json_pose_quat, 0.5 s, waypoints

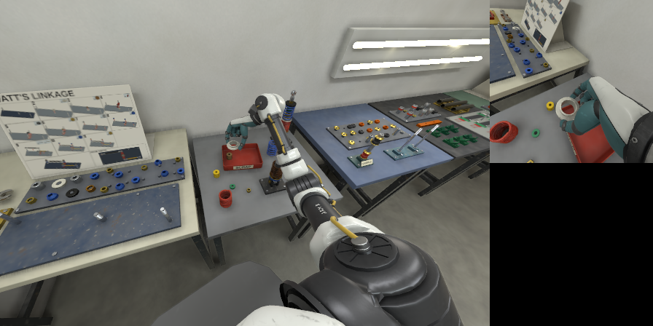R 567 -306 180, -16 40 -90, 93 37 -1, 34, tips 15 13 124, 14 78 126, 7 45 63, -10 43 55, -22 42 51. Base. Head -32 43. Camera 106 -49 636, 56 -39 -74, -53 -85 5
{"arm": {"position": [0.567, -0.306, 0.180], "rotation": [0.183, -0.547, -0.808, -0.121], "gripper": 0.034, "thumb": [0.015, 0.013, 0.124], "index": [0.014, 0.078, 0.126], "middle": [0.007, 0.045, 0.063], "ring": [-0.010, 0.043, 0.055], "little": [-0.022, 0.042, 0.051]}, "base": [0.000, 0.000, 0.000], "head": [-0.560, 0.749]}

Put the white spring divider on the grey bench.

{"arm": {"position": [0.677, -0.228, 0.073], "rotation": [0.163, -0.654, -0.725, -0.143], "gripper": 0.018, "thumb": [0.015, 0.024, 0.123], "index": [0.016, 0.066, 0.123], "ring": [-0.010, 0.043, 0.056], "little": [-0.021, 0.041, 0.051]}, "head": [-0.558, 0.749]}
